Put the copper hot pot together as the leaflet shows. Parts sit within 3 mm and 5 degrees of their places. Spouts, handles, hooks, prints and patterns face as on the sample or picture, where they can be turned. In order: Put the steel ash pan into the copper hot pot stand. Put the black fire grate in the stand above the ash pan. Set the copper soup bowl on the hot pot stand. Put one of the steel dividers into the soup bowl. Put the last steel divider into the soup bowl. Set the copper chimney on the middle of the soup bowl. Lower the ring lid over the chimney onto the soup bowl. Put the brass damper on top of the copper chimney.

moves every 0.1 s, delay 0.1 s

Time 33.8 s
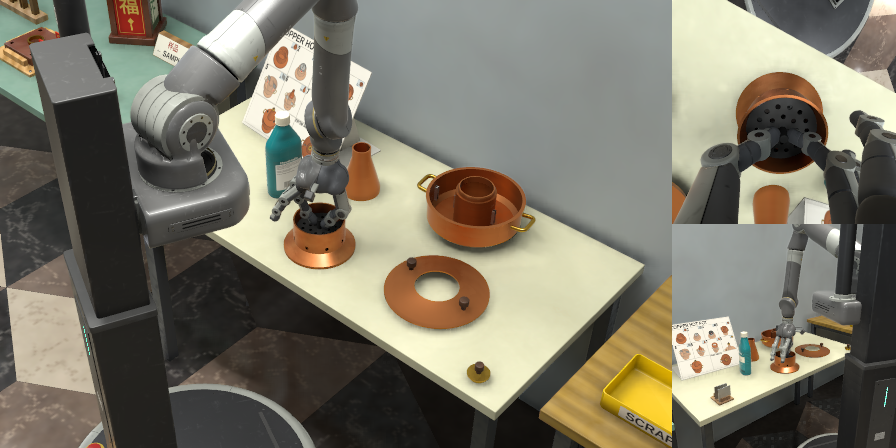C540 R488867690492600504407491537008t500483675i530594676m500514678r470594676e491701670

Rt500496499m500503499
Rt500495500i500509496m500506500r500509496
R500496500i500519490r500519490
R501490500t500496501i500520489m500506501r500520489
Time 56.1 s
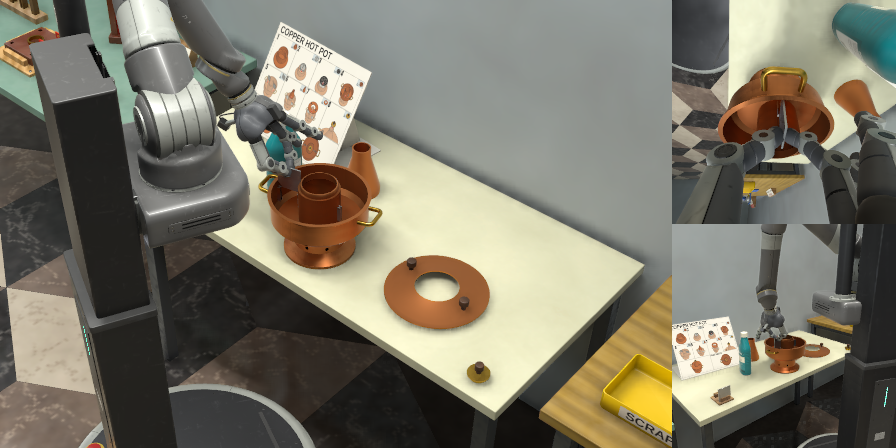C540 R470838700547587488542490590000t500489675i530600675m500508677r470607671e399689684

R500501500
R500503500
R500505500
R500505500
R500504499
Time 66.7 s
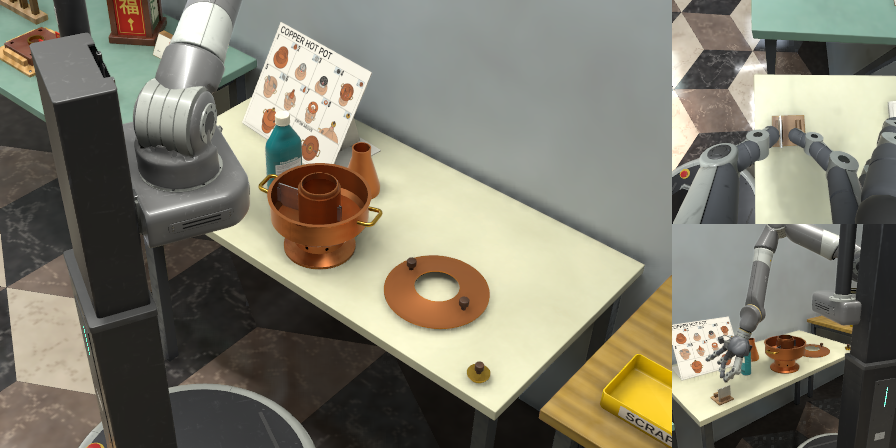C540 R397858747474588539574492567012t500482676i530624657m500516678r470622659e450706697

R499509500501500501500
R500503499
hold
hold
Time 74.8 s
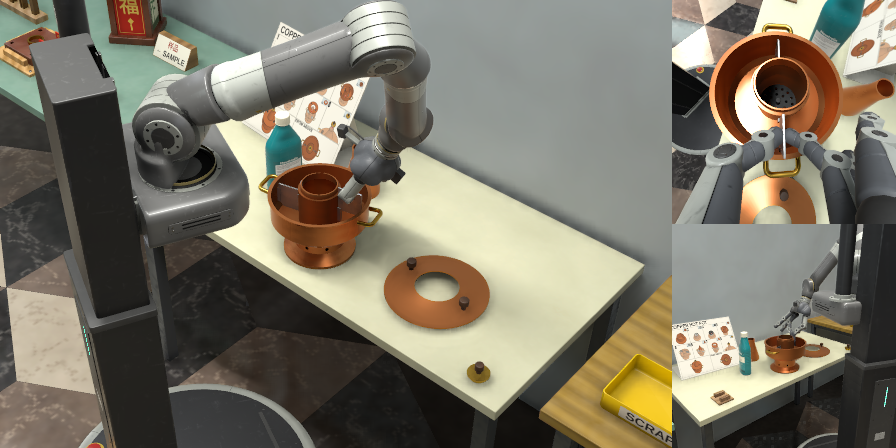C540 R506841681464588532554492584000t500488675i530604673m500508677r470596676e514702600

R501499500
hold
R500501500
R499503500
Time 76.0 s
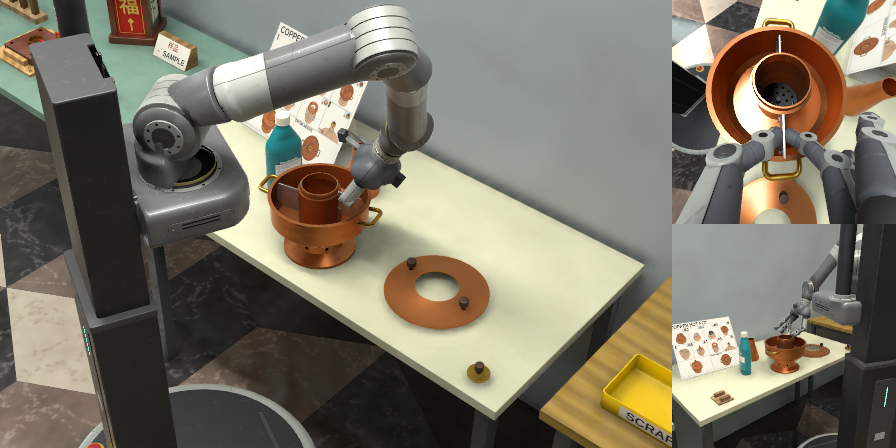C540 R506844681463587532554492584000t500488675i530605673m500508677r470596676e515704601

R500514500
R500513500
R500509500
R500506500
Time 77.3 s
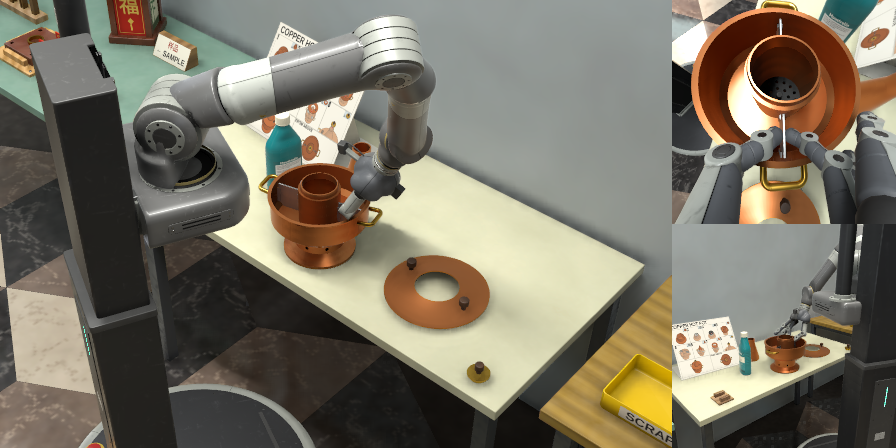C540 R506851681463588532554492584001t500487675i530603673m500511678r470596676e517710603

R500496500m500504500r500502499
R500491500i500508495r500511494
R500483500i500513491m500503500r500519489
R500475502499501500500t500495501i500515489m500505500r500520488
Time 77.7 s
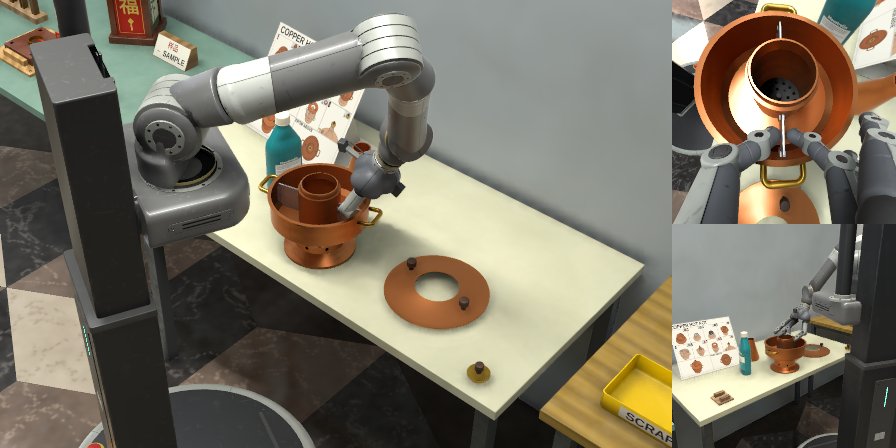C540 R506849681464588532554492584008t500483675i530606672m500514678r470598675e517709602

R501469511498503498500t500487501i500511491m500513500r500517488
R502466523496506496500t500479501i500508493m500520501r500511491e484468519
R502473535494510494500t500476500m500523500r500507494e481466538
R503481544492513492500m500517500r500505496e479470554
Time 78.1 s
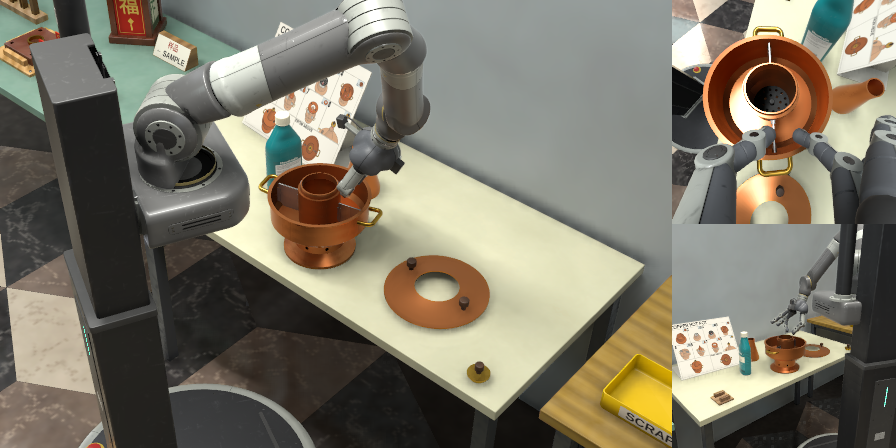C540 R507836686468590530558493581029t500473676i530619662m500525678r470620661e511696606

R504490549491514492500i500505496e481480557
R505496550491514492500e484491557
R505500550491514493500i500505496e485499556
R504503550491514493500e486505555
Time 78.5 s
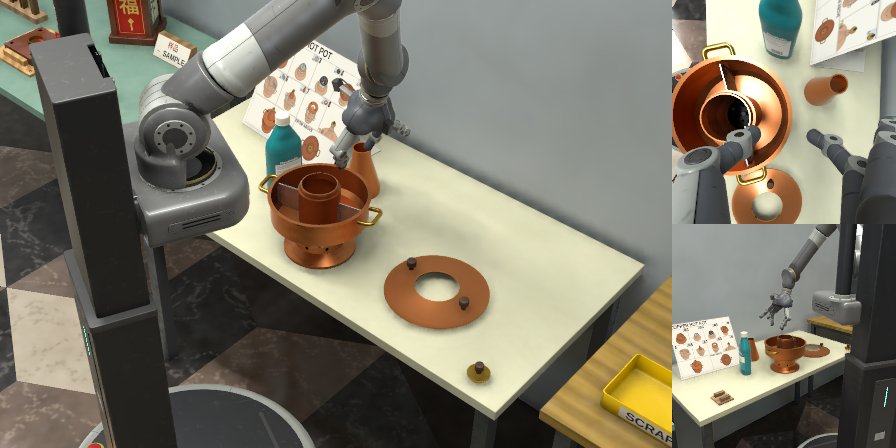C540 R509831706484596523573495568062t500456676i530622659m500542678r470625657e503688630

R504506548491514493500e484510556
R505509546491514494500
R505514544491513495500i500502498
R505518543491512495500
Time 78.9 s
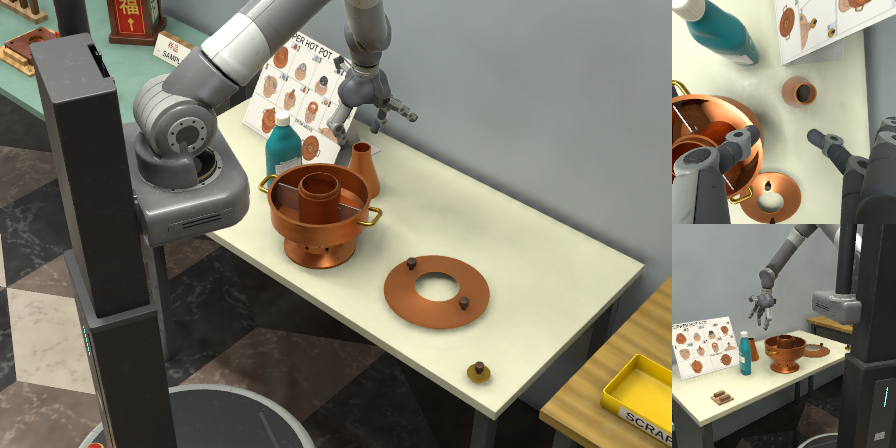C540 R511833728497599511586497552063t500455676i530623659m500542678r470625657e496692654

R504523533494508496500
R503525521497504498500i500503497
R503522509499502499500
R501516502500501499500
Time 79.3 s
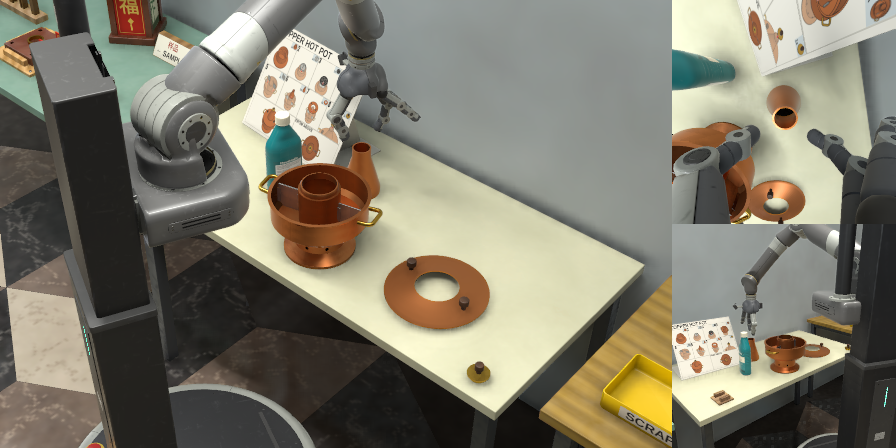C540 R512842742502600501591498540064t500455676i530623659m500542678r470625657e491705672

R500509499
R500503500
hold
hold
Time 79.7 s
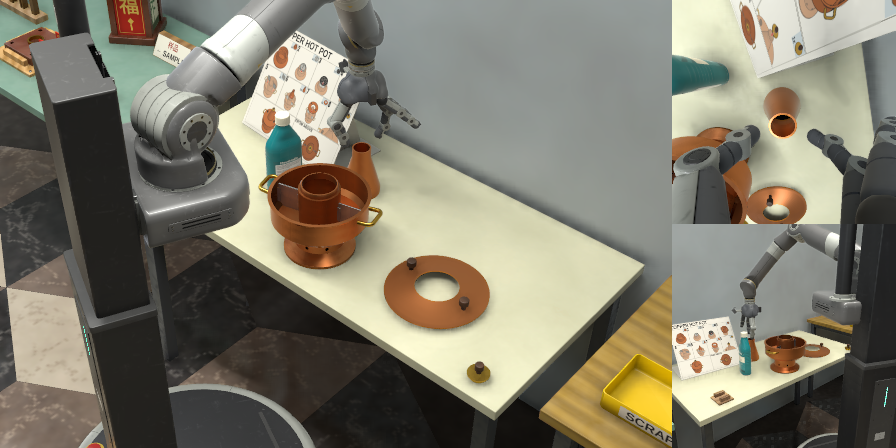C540 R513847743503600501592497539064t500455676i530623659m500542678r470625657e491708675

R500506499
R500512499t500504500i500502498m500496500
R500518500t500512500m500488500
R500520500m500488500
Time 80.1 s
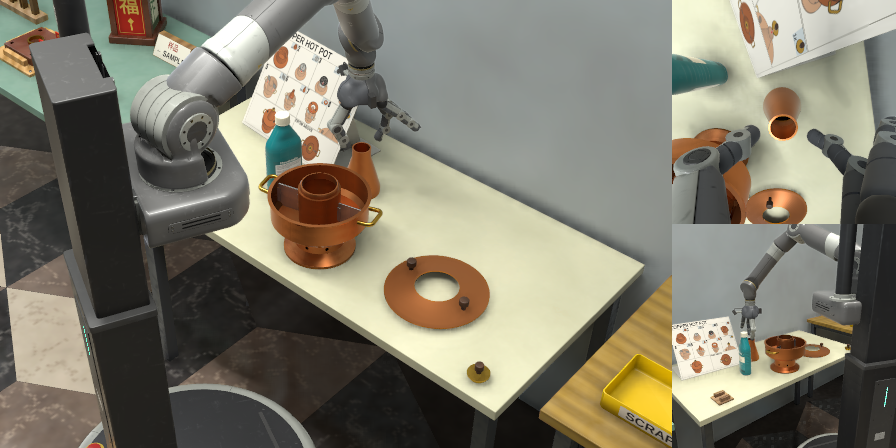C540 R513849743503600501592497540063t500456676i530622659m500542678r470625657e491710675

R500516499t500512500m500488500
R500510499t500502500m500497500
R501504500t500507498i500501499m500488497r500496504
Rt500514496i500497502m500477492r500493506
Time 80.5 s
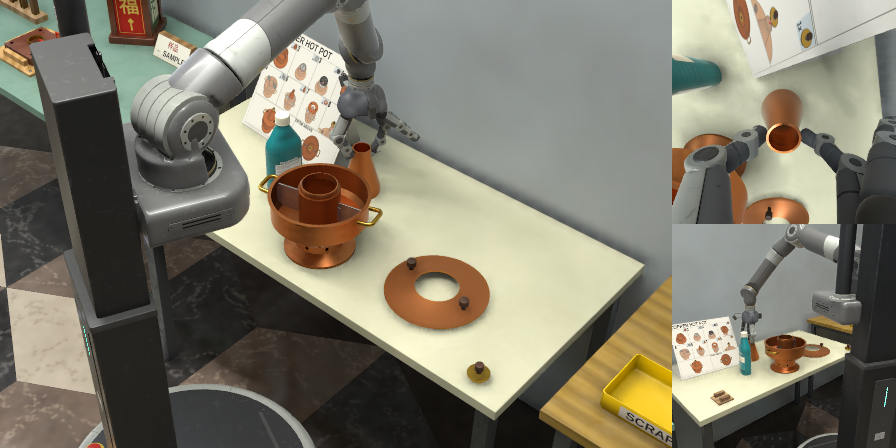C540 R513856743503600501592497540042t500466676i530621660m500531678r470625657e492715677

R500501500t500520493i500494505m500470488r500493506
Rt500519494i500493506m500472489r500492506
Rt500521494i500494504m500470489r500492506
Rt500520494i500495503r500492506
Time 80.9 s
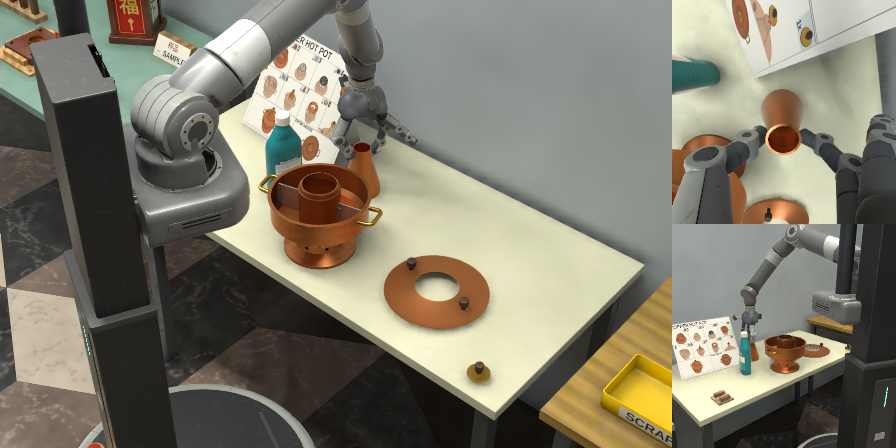C540 R513857743503600501592497540039t500467675i530614666m500529677r470618663e492715677

R500497500i500496503r500492505
R500492500i500493504r500492505
R500483500r500492505
R500474499i500497502r500492505e499482491
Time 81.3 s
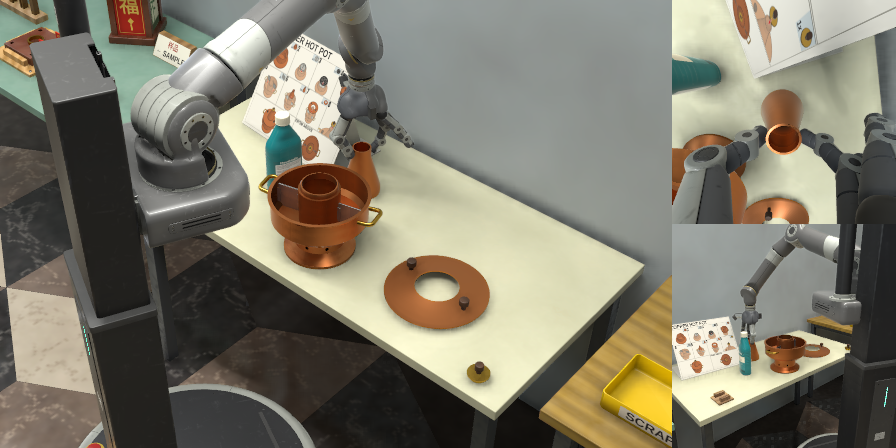C540 R513855743503600501592497540038t500467675i530608670m500529677r470607670e492714677

R499464498500502500500i500496502r500493504e498476488
R498455495500505500500
R496450492500507500500i500498501
R494450487499510500500i500498501
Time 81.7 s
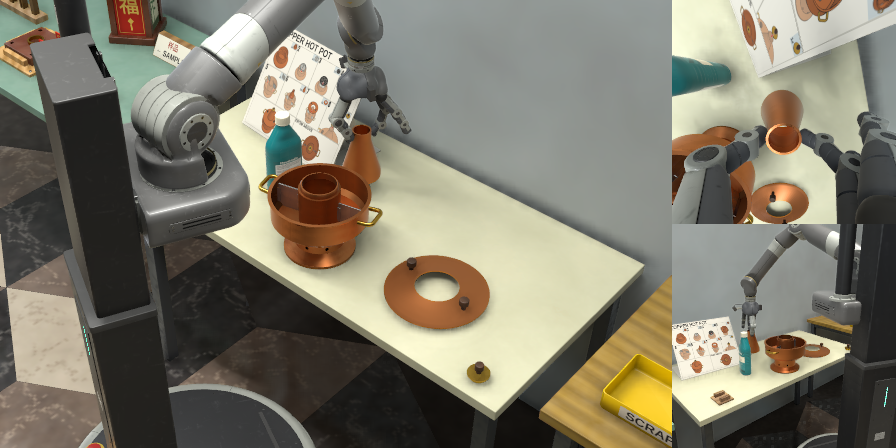C540 R512841742503600502593497536038t500467675i530601674m500529677r470599675e490703672

R491453481499511501500
R488456475499511501500
R486461469499511500500
R483466465500511500500
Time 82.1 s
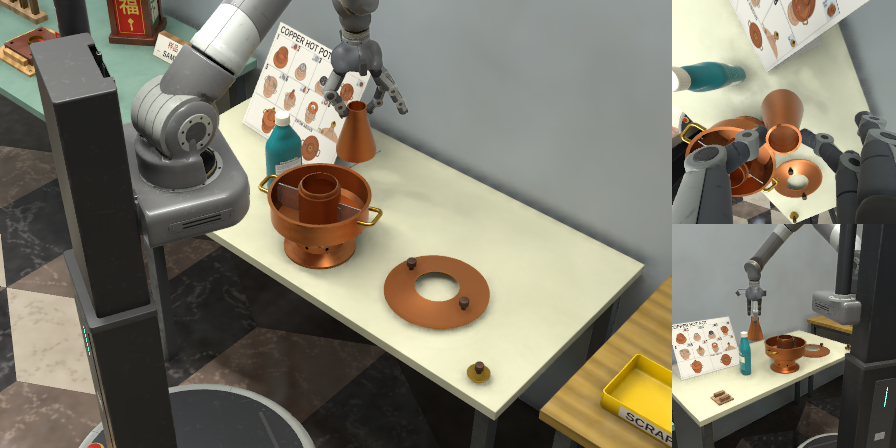C540 R508820734503600501598497521038t500467675i530600674m500529677r470599675e483685663

R481474461500510501500
R480480457499510501500e482471470
R480485456499511501500
R481488458499510501500
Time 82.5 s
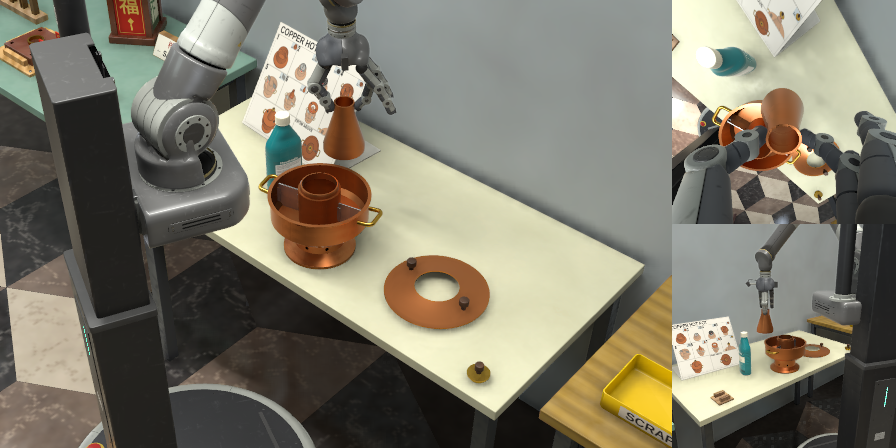C540 R500808717503600501600497505038t500467675i530600674m500529677r470599675e474670650

R481491461499508501500
R483494465499507500500
R486498470499505500500
R488501475499503501500
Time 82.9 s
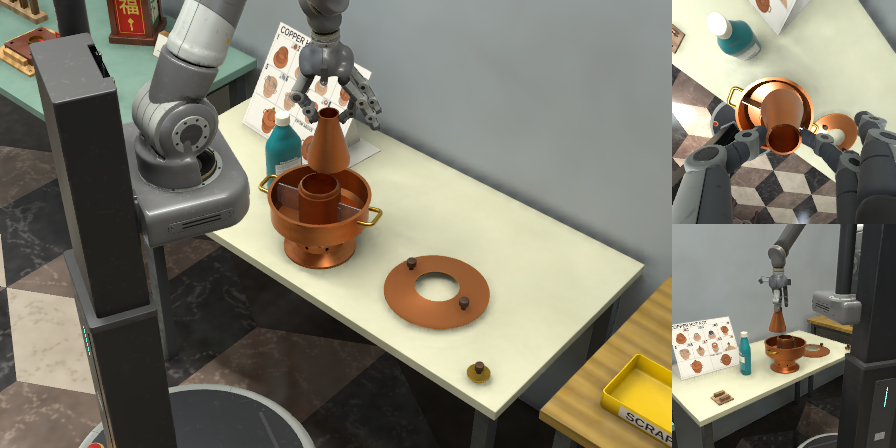C540 R492804699504600500600497491038t500467675i530600675m500529677r470599675e464661639

R492506482
R495510488
R497510494
R499507498
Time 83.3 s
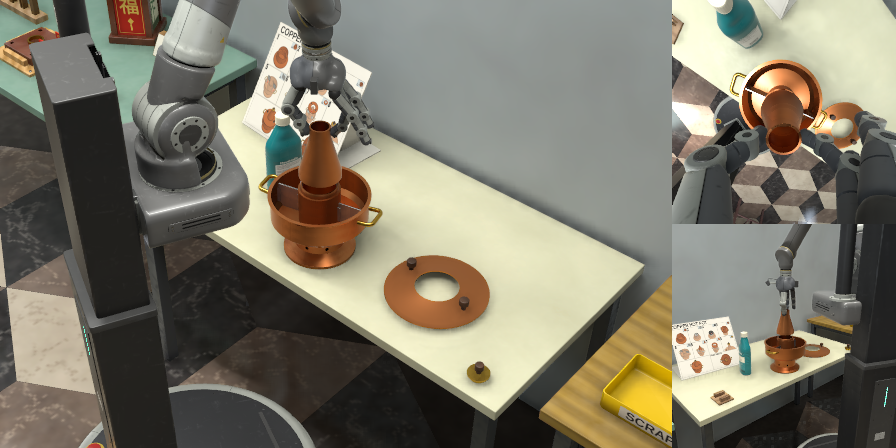C540 R488807691503600499599497489038t500467675i530600675m500529677r470599675e462659637

R500504500
hold
hold
R500498500
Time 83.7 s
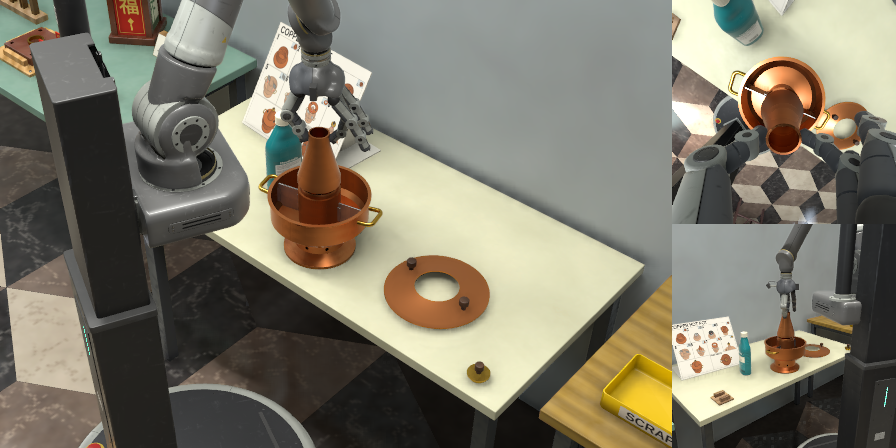C540 R488809690503600499599497489038t500467675i530600675m500529677r470599675e463660638

hold
hold
R499503499
R499507499
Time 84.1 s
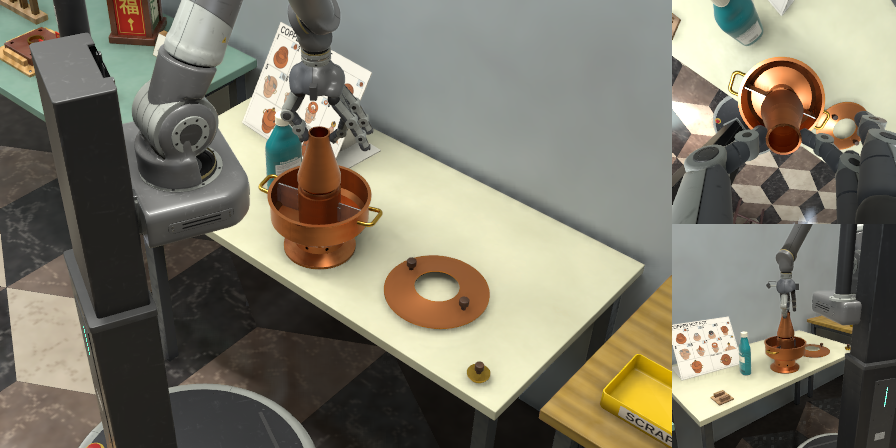C540 R488809690503600499599497489038t500467675i530600675m500529677r470599675e463660638

R499508500
R499508500
R500507499
R500506499
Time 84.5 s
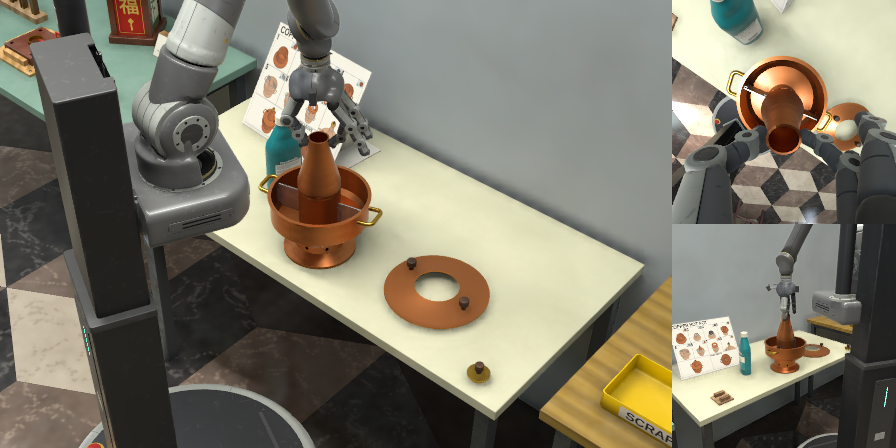C540 R488813690503600499599497489038t500467675i530600675m500529677r470599675e465662640

hold
hold
hold
R500500500t500516495i500498500m500476491r500499500
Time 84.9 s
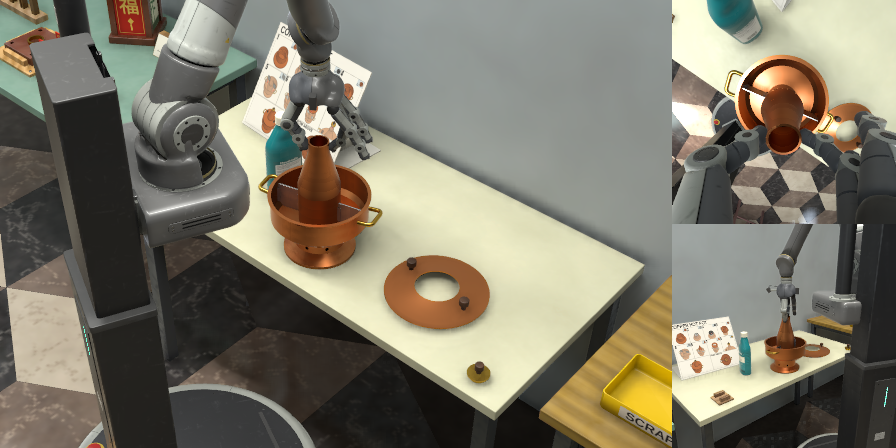C540 R488815690503600499599497489038t500467675i530600675m500529677r470599675e466662641

Rt500508501i500497501m500482496r500498501
Rt500484508i500496502m500504504r500496502
Rt500457505i500494502m500535507r500494502
Rt500445499i500494502m500551503r500494502
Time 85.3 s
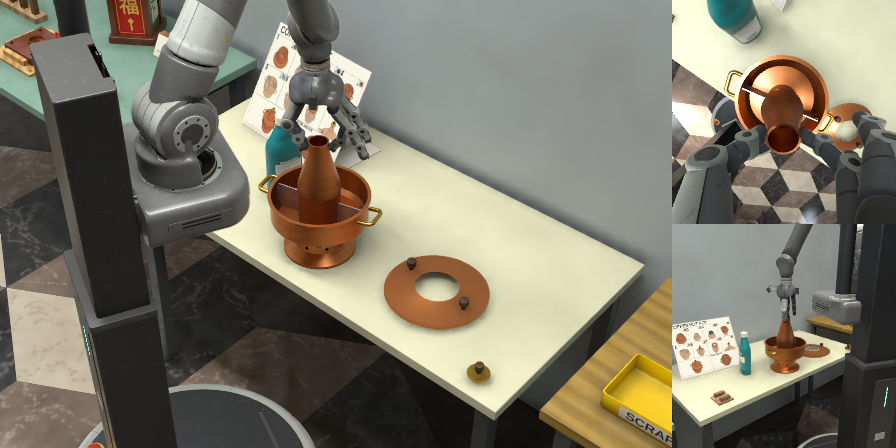C540 R488815690503600499599497489041t500465678i530597675m500529679r470597676e466662641

Rt500453495i500495502m500551498
Rt500474495r500498501
Rt500488496m500517494
Rt500494497m500507497
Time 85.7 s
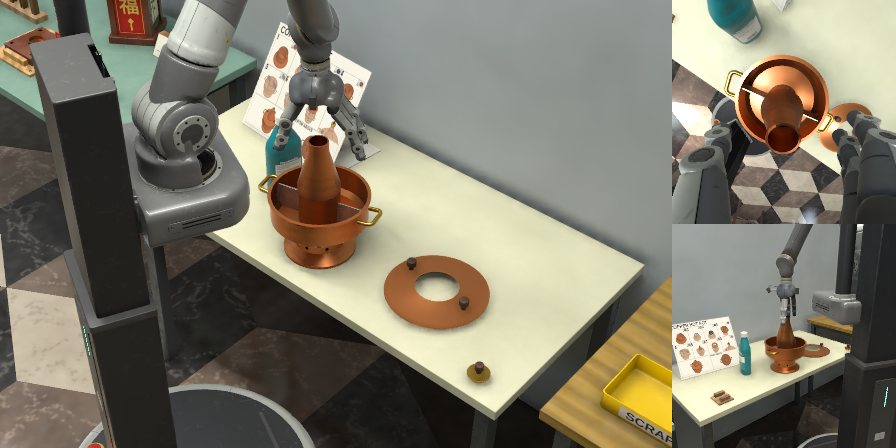C540 R488815690503600499599497489148t500412678i530591678m500583681r470591678e466662641

R500499500t500501498i500496500m500500498r500496500
R500496500t500510499i500488500m500490499r500488500
R500490500m500489500
R501481499500501500500t500510499i500489499m500489499r500490499
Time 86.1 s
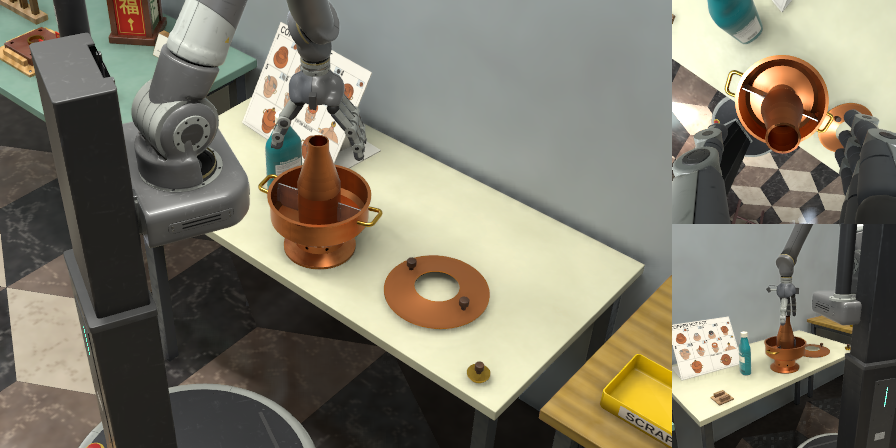C540 R488814690503600499599497489149t500412677i530585679m500585679r470585679e466662641

R505474496t500508499i500489499m500489499r500490499
R515476488500501500500t500507500i500489500m500489500r500489500
R527483481500503501500t500506500i500488500m500488500r500488500
R536495474500506503500t500507500i500487500m500487500r500488500
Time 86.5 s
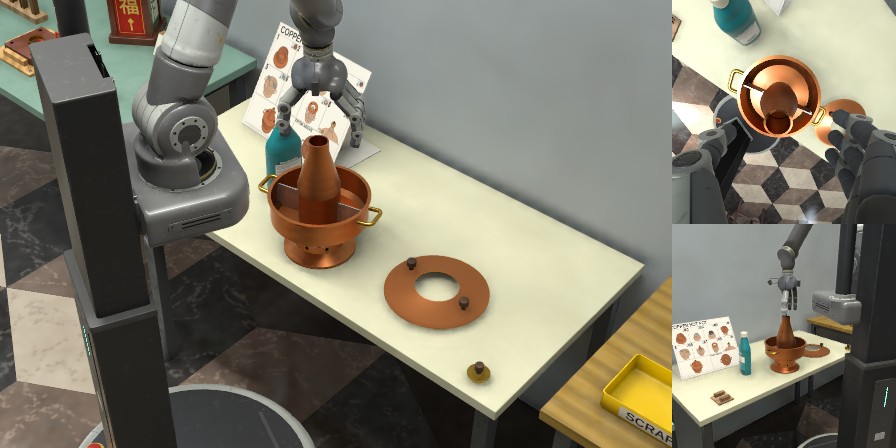C540 R491804688503600499599497488123t500424676i530571678m500570678r470571678e460658634

R541505471501508504500t500507499i500488500m500488500r500488500
R542512469501510505500t500508499i500488500m500488500r500488500e530511487
R542516470501511505500t500509499i500488500m500488500r500488500e533514487
R541518470501511504500t500510500i500488500m500488500r500488500e533516488
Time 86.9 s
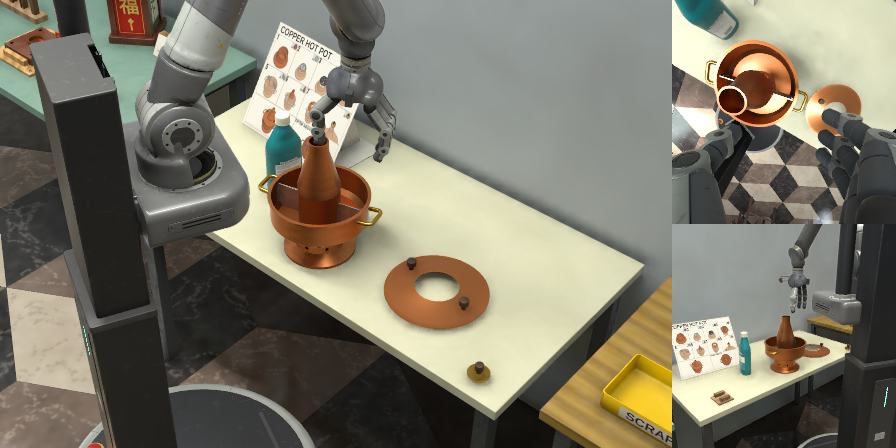C540 R508805675497600501597503476101t500431676i530556678m500556678r470557678e469660628

R540519470501511504500t500511500i500488500m500488500r500488500
R539521470502511504500t500511500i500490500m500490500r500489500
R539522471502511503500t500511500i500495500m500495500r500495500
R539523471502511503500t500510500i500496500m500496500r500495500
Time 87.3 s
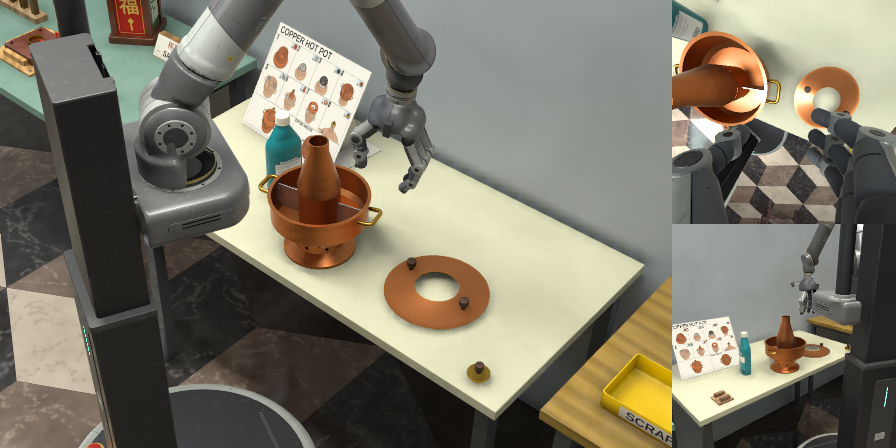C540 R526814662490599504591511460077t500442676i530543678m500542678r470543678e484668622

R537524472502511504500t500512500m500498500
R537526472502511504500t500501500i500499500m500499500r500499500
R537528473503511503500t500505500i500496500m500496500r500496500
R535530474503512503500t500503500i500499500m500499500r500499500
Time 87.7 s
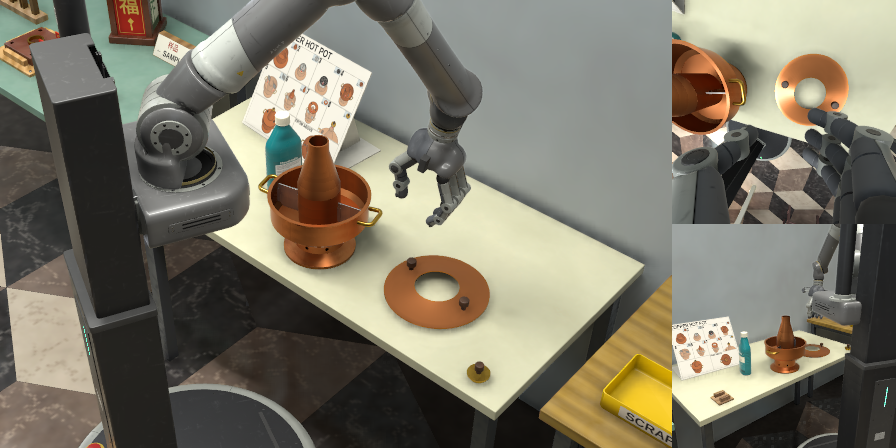C540 R543825650484598509582518446063t500453676i530539678m500539678r470539678e499680614

R533532475503512503500t500505500e527537477
R531536476504511503500t500505500m500501500r500501500
R528539478504510503500i500499500m500499500r500499500
R524542482503509502500t500509498i500496499m500496499r500496499
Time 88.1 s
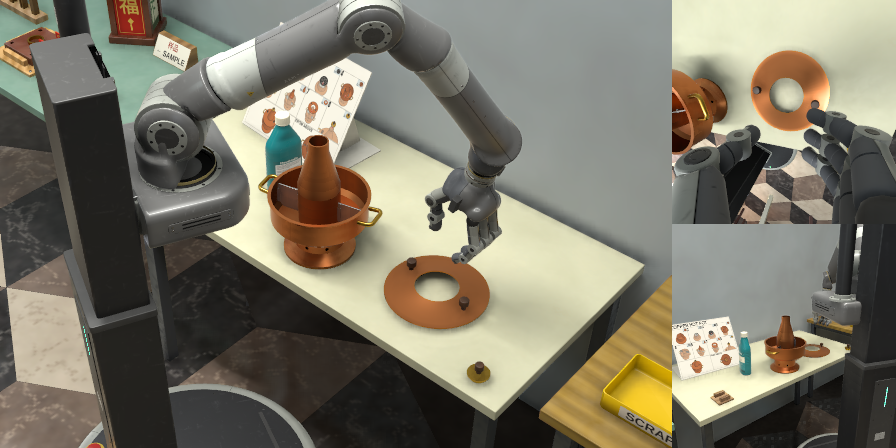C540 R558839639481597517570526433058t500456676i530538678m500538678r470538678e511697605

R519544486503507501500t500502500i500501500m500501500r500501500
R512540491502505500500
R507534494
R503524498500501499500r500501500
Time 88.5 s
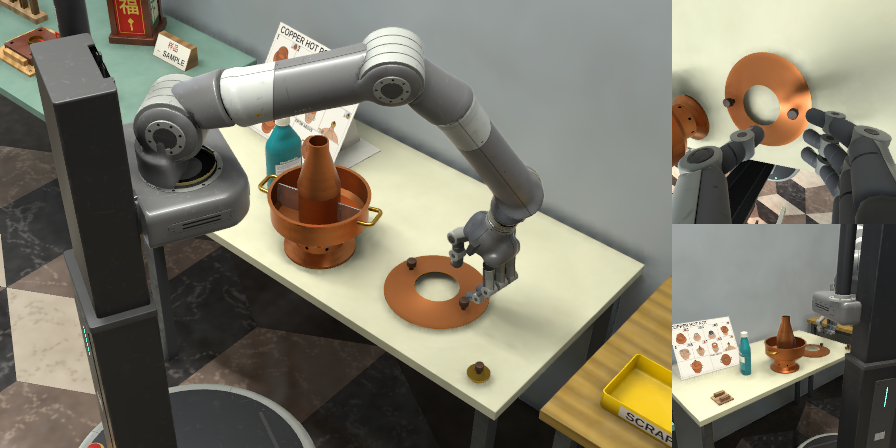C540 R566858632479595524561532427053t500461675i530537678m500537678r470537678e519717599

R501516501
R501508501
R500502500
hold
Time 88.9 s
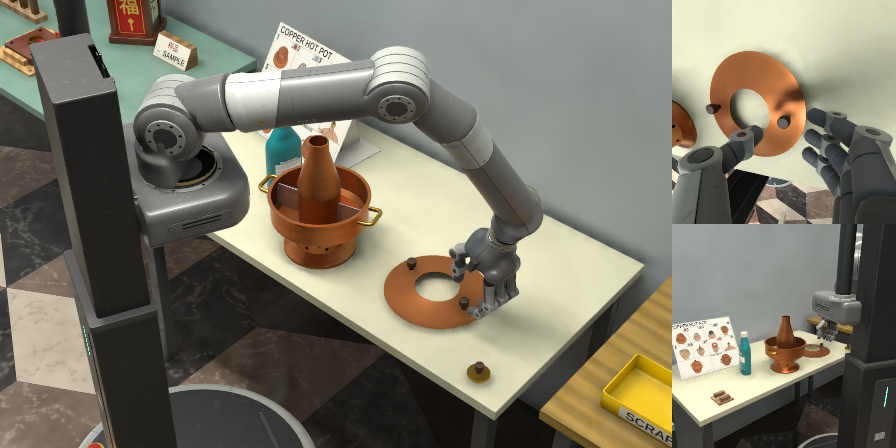C540 R567866632480595524560531427055t500460676i530539678m500538678r470538678e521723599

hold
R499505500
R499511500
R500518500
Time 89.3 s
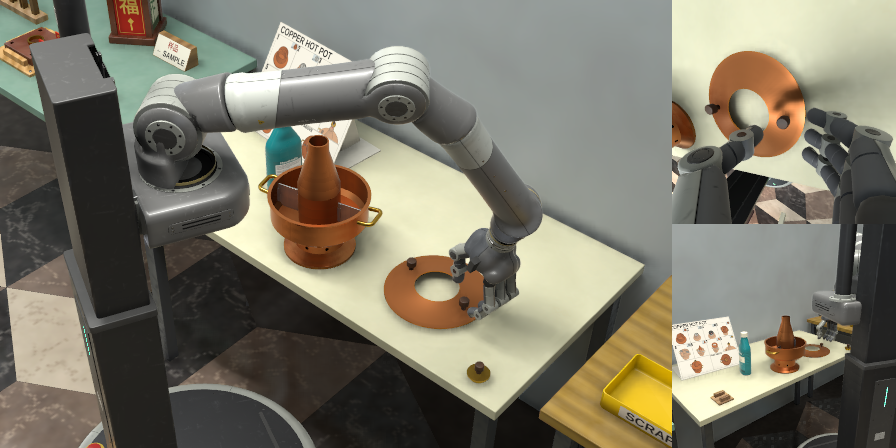C540 R567867631480595524561531427055t500460676i530539678m500538678r470538678e522724599

R500523500
R500523500
R500519500t500504500i500496500m500496500r500496500
R500514500t500512500i500488500m500488500r500488500
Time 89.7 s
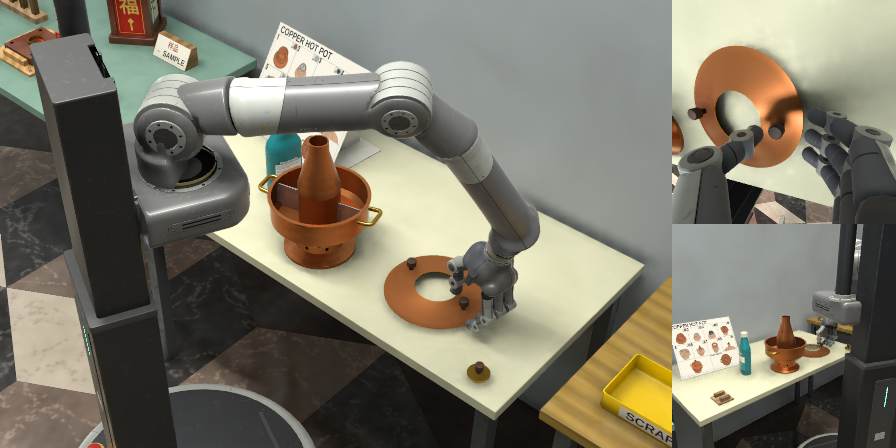C540 R567876632480595524561531427055t500460676i530539678m500538678r470538678e523732600

R500509500
R500505499t500499500i500488500m500488500r500488500
Ri500488500m500501500r500488500
Rt500506498i500500499m500498499r500500499
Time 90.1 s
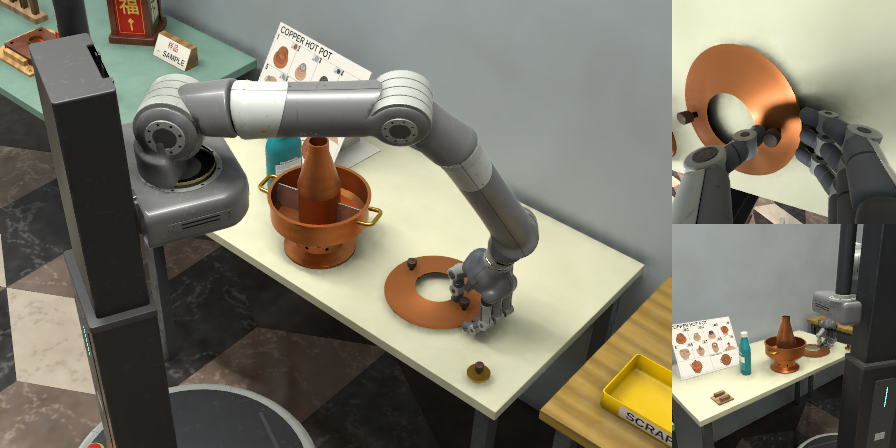C540 R567879631480595524561532427045t500463677i530527678m500531679r470527678e524735600

Rt500517496i500500499m500497499r500500499
Rt500526493i500498498m500493498r500498498
Rt500526493i500493498m500491498r500494498
Rt500523494m500489498r500492498
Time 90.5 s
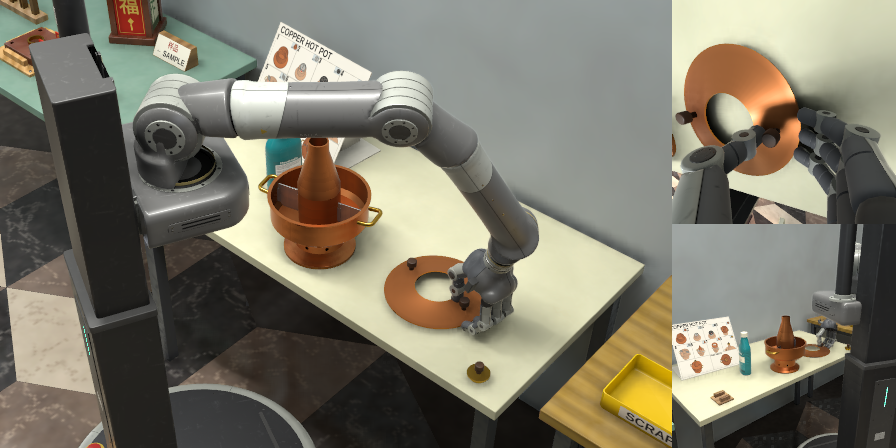C540 R567880632480595524560532427043t500464676i530526677m500531678r470526678e524735600

Ri500492498
Rm500488497
R498504500
R498502500
R499500500
